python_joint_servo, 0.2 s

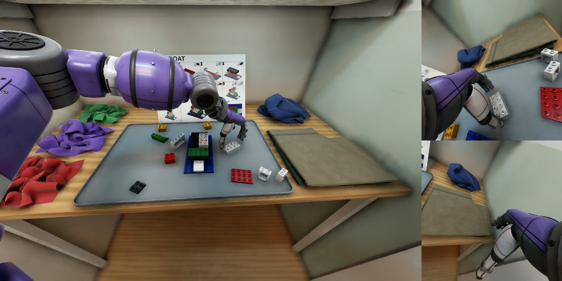R joints 130 78 -72 117 -106 83 -134, 513 -335 166, 0 0 -100, 99 -14 0, 96, tips 15 -12 123, 21 106 124, 4 106 125, -13 107 122. L joints 144 42 -114 102 83 -42 30, 593 96 50, 0 0 -100, -82 57 0, 72, tips 15 -4 124, 24 -90 125, 7 -90 125, -10 -40 66. Torso joints 277. Base. Head 21 39. Camera 205 30 369, 72 27 -63, 35 -94 0
right.servo_j([2.275, 1.355, -1.265, 2.034, -1.848, 1.456, -2.344])
right.gripper.move(0.096)
right.move_thumb(0.015, -0.012, 0.123)
right.move_index(0.021, 0.106, 0.124)
right.move_middle(0.004, 0.106, 0.125)
right.move_ring(-0.013, 0.107, 0.122)
left.servo_j([2.506, 0.733, -1.992, 1.772, 1.440, -0.741, 0.532])
left.gripper.move(0.072)
left.move_thumb(0.015, -0.004, 0.124)
left.move_index(0.024, -0.090, 0.125)
left.move_middle(0.007, -0.090, 0.125)
left.move_ring(-0.010, -0.040, 0.066)
torso.move(0.277)
base.move(0.000, 0.000, 0.000)
head.move(0.360, 0.688)

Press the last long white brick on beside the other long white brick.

left.servo_j([2.502, 0.734, -1.993, 1.772, 1.434, -0.738, 0.534])
left.gripper.move(0.071)
left.move_thumb(0.015, -0.005, 0.124)
